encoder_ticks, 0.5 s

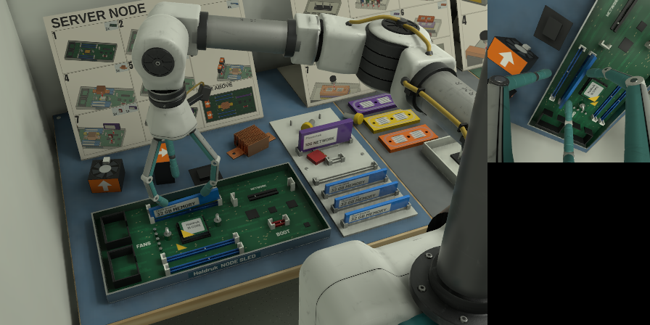R joints 94 5 -83 76 -94 96 70, 530 138 900, 2 -1 -100, -100 -1 -2, 72, tips 0 -42 200, 37 22 199, -37 21 200. Torso joints 274. Camera -167 242 1575, 71 -23 -66, -33 -94 -2
3122,2105,1105,2914,975,3146,2845,72,0,-42,200,37,22,199,-37,21,200,274

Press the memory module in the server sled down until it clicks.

3122,2099,1105,2888,978,3149,2826,72,0,-42,200,37,22,200,-37,21,200,274
